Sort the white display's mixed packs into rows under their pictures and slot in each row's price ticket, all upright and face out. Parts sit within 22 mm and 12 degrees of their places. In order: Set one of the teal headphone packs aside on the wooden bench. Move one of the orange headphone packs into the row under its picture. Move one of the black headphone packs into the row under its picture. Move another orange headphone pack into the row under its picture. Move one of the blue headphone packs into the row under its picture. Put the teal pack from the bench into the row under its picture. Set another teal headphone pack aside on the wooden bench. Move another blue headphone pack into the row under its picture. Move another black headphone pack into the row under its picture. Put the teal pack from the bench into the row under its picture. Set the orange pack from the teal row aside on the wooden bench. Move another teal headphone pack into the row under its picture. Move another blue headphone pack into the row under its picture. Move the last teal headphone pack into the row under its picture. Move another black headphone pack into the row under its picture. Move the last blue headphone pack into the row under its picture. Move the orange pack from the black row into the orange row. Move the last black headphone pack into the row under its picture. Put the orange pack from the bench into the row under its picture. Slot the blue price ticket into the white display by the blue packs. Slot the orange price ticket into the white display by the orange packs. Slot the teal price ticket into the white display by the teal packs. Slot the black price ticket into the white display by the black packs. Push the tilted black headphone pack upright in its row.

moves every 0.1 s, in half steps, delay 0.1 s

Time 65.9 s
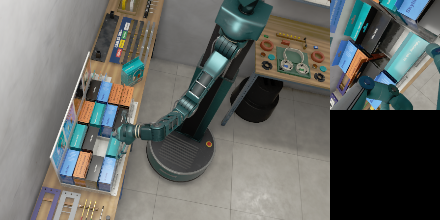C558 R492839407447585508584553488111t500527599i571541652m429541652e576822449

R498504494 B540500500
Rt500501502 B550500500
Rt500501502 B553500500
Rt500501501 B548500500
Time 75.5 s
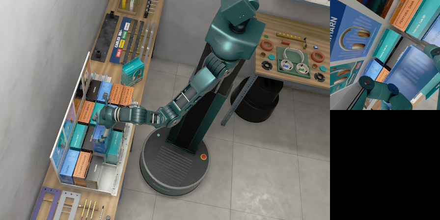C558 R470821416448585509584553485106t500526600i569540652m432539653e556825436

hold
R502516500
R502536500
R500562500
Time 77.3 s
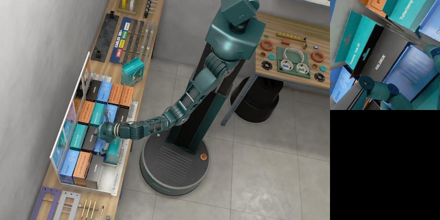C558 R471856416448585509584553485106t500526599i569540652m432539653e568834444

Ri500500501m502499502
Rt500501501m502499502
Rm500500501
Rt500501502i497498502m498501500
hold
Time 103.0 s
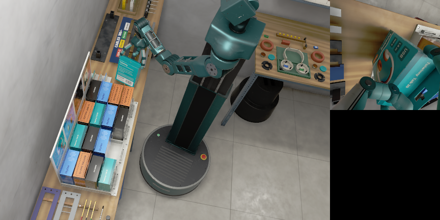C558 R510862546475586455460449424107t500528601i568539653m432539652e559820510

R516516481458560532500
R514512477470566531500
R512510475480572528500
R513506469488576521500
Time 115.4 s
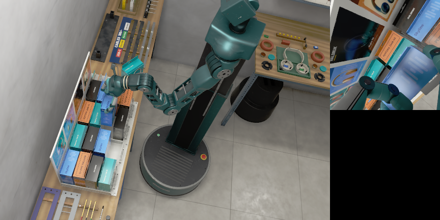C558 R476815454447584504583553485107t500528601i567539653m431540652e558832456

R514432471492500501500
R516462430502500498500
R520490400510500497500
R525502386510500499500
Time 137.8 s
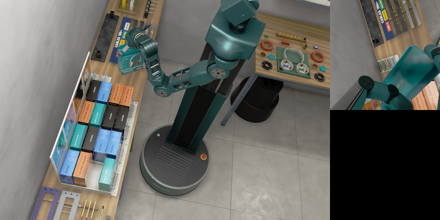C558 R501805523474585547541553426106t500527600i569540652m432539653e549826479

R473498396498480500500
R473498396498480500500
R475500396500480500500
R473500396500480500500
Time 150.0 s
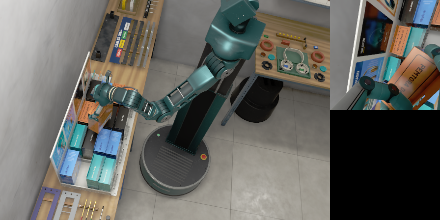C558 R467805437452585524575553461106t500527600i569540652m433539652e544817437

R537500607500518500500
R537498607500520500500
R537498609502520498500
R539498609502520498500
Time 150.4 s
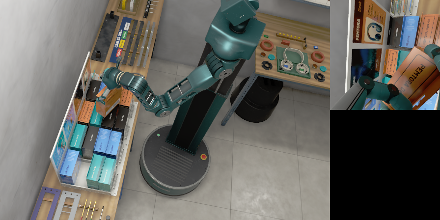C558 R476805463457585531568553450106t500527600i569540652m433539652e545822446

R539500607500518500500
R539500607500518500500
R539498607500520498500
R537498607500520500500
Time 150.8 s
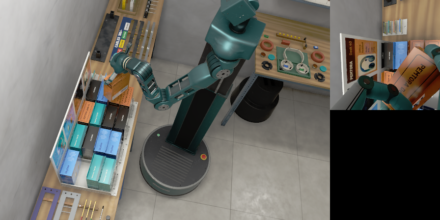C558 R484805486461585536561553441106t500527600i569540652m433539652e546825458

R537498605500518500500
R541498607500518500500
R543496607498518502500
R543496605498518504500
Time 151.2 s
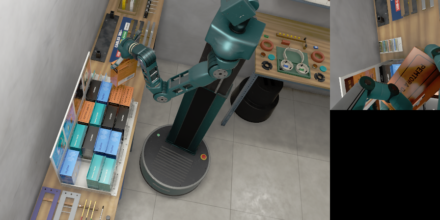C558 R492805509466585541553553433106t500527600i569540652m433539652e547826470

R545496605498518504500
R543496607498520502500
R539502603500518500500
R527522584500514498500
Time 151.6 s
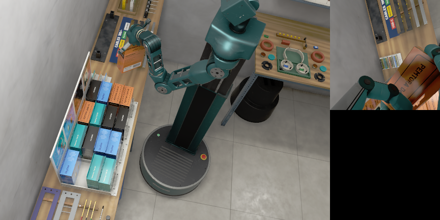C558 R500805529469585543543553427106t500527600i569540652m433539652e550826483

R515550563500508496500
R501580536500502496500
R494600519498500494500
R491610509489508491500
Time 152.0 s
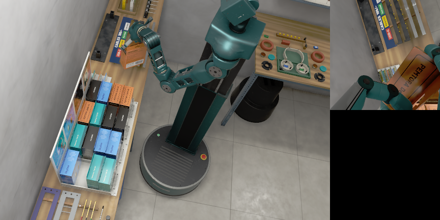C558 R504817544474586544540551424106t500527600i569540652m433539652e558830488

R493612513479520488500
R499610516462534483500
R506606520450546482500
R511598517443552485500
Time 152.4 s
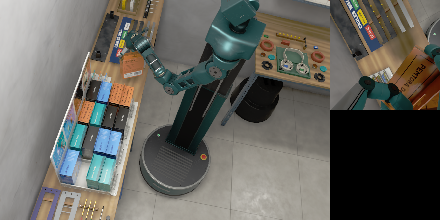C558 R503839546487594533533535412106t500527600i569540652m433539652e562832487

R515586515439552491500
R519560510440552497500
R522536504440554503500
R524520500445558509500
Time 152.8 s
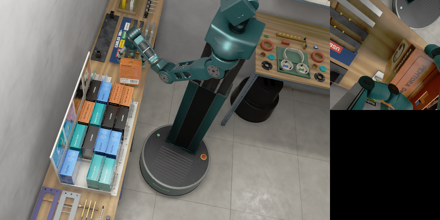C558 R507858548499599487492487401106t500527600i569540652m433539652e555824499

R524516496449560514500
R521518492449558520500
R519520488448556526500
R517520485452556532500
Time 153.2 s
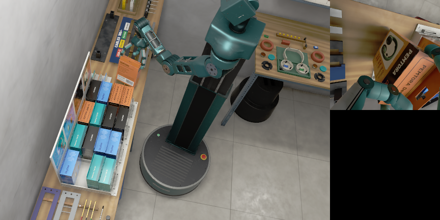C558 R511862546475586456458449425106t500527600i569540652m433539652e559820509

R515518483459558536500
R514514479469564533500
R512510475478572528500
R513506469490576519500
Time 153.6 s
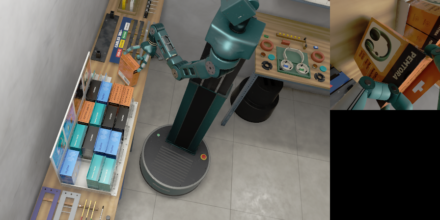C558 R513865542436563456448423464106t500527600i569540652m433539652e573828508

R515504465495578512500
R517500460499580508500
R517500460498580504500
R517502460498580502500
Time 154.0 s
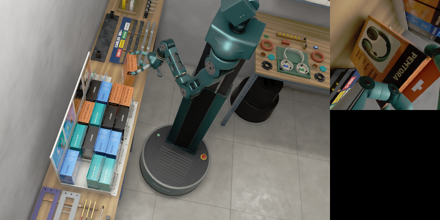C558 R515866535418557498443418498106t500527600i569540652m433539652e586840487

R513508463500580502500
R509514465500578500500
R505518467500572500500
R504514476500556502500
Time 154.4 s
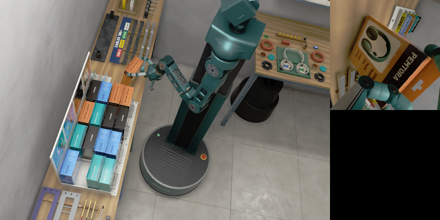C558 R518868529430557543451418529106t500527600i569540652m433539652e596844470

R503510486500540504500
R501504494500520502500
hold
hold
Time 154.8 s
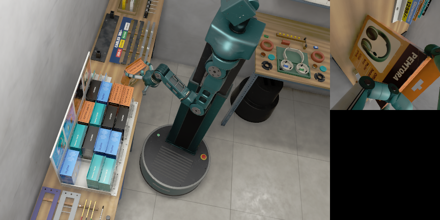C558 R519870526442556559461417539106t500527600i569540652m433539652e599844467

hold
R500506500
R498514502
R496516504
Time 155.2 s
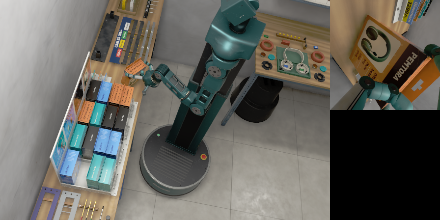C558 R519870526442556559461417540106t500527600i569540652m433539652e599844467

R491512509500502502500
R489510513
R487508515
R491506511498500498500
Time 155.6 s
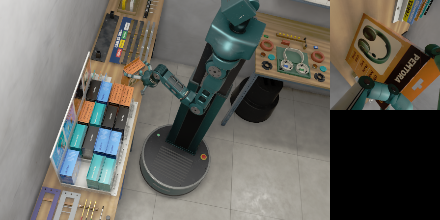C558 R516873529441555560462416539106t500527600i570540652m433539652e598844467

hold
hold
hold
Rt500501501i501501501m500500501
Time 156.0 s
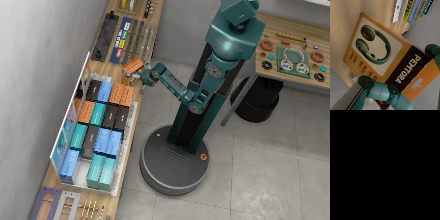C558 R515873530442555559461417539106t500527600i570540652m433539652e596844469

R502504500t500500499i500500501m502499502
Rm503498502
Ri499499501m503498502
Rt500499499i498499502m501499502
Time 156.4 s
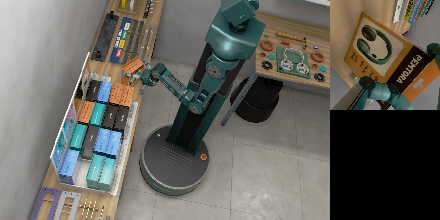C558 R516873530442556559461417540109t500527599i573542652m433539653e596844469

Ri496498501m500500501
hold
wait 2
R498484498502498500500t500502502i499500500m498501498
R496462494504492500500t500502503i499499501m497502497
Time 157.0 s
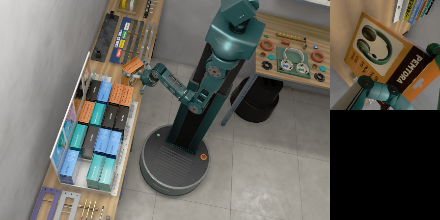C558 R516873530442556559461417540109t500526599i572541652m431540653e596844469

R487432489508482501500t500502503
R479416484514468501500t500501503
R458416477526446498500m500500501
R442426473536426497500t500499499
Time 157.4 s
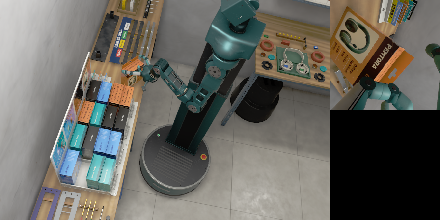C558 R512858526432551552455414526112t500528603i571541652m428542651e594843470

R438438475544414494500t500499497i501500500
R444448481550414492500
R457454486553416490500
R469460491557416487500
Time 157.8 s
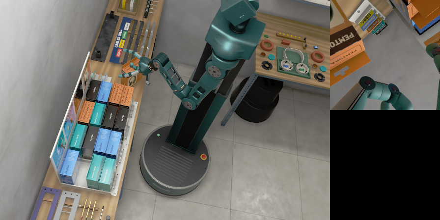C558 R500847521413544524451416476112t500527600i571541652m429541652e588843474

R482468496561420485500
R488476499563424483500t500500501
R494484500566428478500
R500490500568430476500t500501501
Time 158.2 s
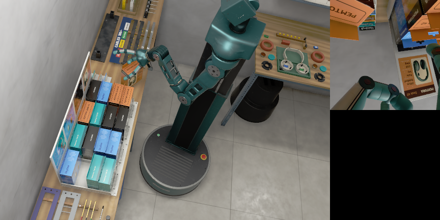C558 R495840519414550492474444421112t500527600i572541652m429541652e582841479

R504498496572434476500t500501501
R503504490574438474500t500501502
R503508484576442472500t500501502
R501508484578444471500
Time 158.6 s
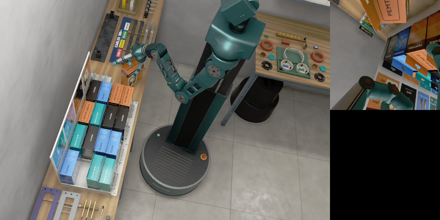C558 R496840518434574487519499402112t500528602i572541652m429541652e579840481

R499504490582450471500t500499498
R498494498584454471500
R497482506580460471500
R492474505570466474500t500499499
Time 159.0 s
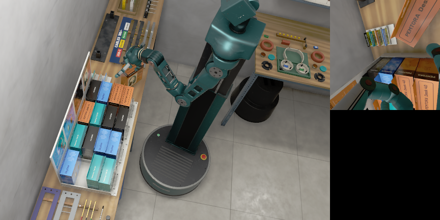C558 R496840517452587515555543429112t500528601i572541652m429541652e579841476

R479482468543474484500
R466494427516482495500
R460500401502484500500
R457500397498486500500t500501501
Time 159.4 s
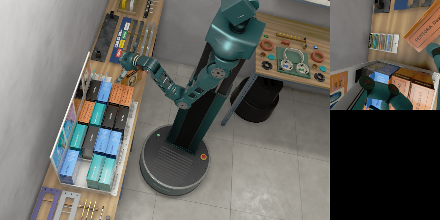C558 R492837511457585531570553452111t500527600i572541652m429541652e577841472

R457502397498486500500
R460502399498484500500t500501502
R460502399498484500500t500501502
R460500399498486500500t500501502
